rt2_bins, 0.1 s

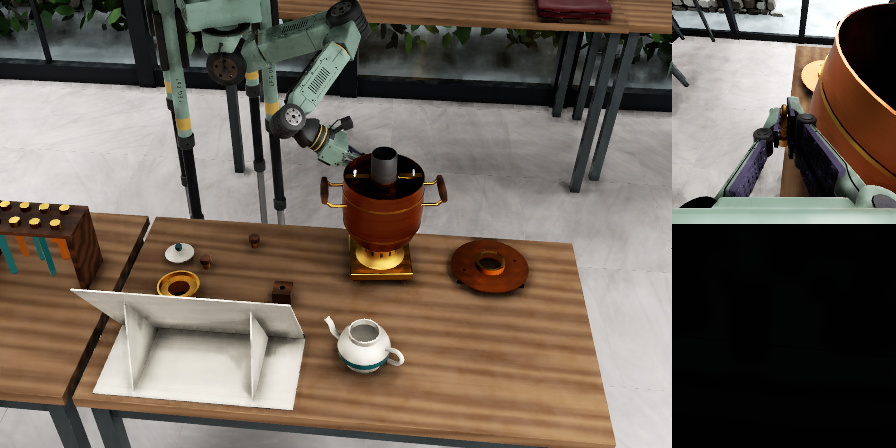R 716 241 201, 27 80 -54, 95 -32 0, 6. Base. Camera 2072 -328 1243, -73 25 -64, 33 94 0

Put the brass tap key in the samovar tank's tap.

0 129 128 123 128 128 128 255 128 128 128
